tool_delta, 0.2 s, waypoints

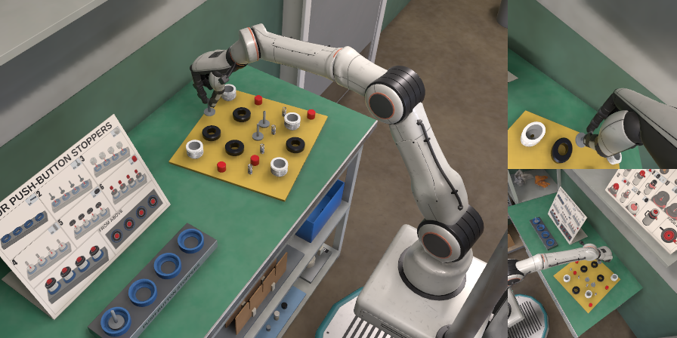R -131 1071 1252, -6 100 4, -82 -7 57, 0, tips 21 54 177, 23 79 179, 9 62 97, -14 59 87, -30 57 78. Base. Camera 1201, 0 74 67, 100 0 0

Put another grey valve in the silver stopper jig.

R550480496501500500500t501506499i501495499m500500501r500500500l500500500 B500500500
